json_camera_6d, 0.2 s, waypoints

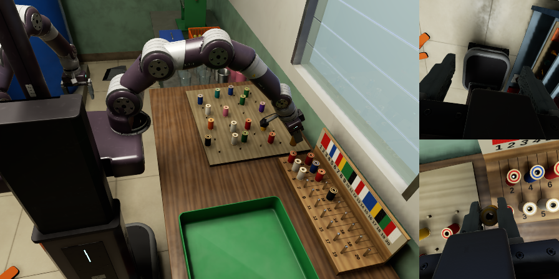R 327 -12 1093, 44 58 69, 23 67 -70, 25. L -600 -199 1352, -5 73 68, 97 -12 19, 94. Base. Camera 862, 5 -73 -68
{"right": {"position": [0.327, -0.012, 1.093], "rotation": [0.869, -0.468, -0.160, 0.232, 0.671, -0.705], "gripper": 0.025}, "left": {"position": [-0.600, -0.199, 1.352], "rotation": [-0.218, -0.675, 0.705, 0.975, -0.117, 0.189], "gripper": 0.094}, "base": [0.000, 0.000, 0.000]}

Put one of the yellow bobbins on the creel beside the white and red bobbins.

{"right": {"position": [0.336, 0.026, 1.055], "rotation": [0.883, -0.421, -0.207, 0.155, 0.678, -0.718], "gripper": 0.021}, "left": {"position": [-0.600, -0.199, 1.352], "rotation": [-0.218, -0.675, 0.705, 0.975, -0.117, 0.189], "gripper": 0.094}, "base": [0.000, 0.000, 0.000]}
